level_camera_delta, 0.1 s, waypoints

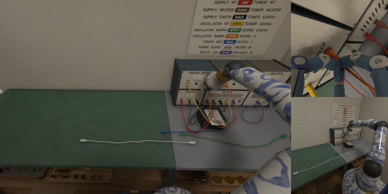R 358 435 635, 2 77 64, -2 64 -77, 0, tips 0 -6 130, 8 4 134, -8 4 134. Base. Head 1 39. Camera 619, 0 63 78, 100 0 0

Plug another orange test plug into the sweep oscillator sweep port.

R500502501500499500512t500510491i476487477m524487477 B500500500 E500501
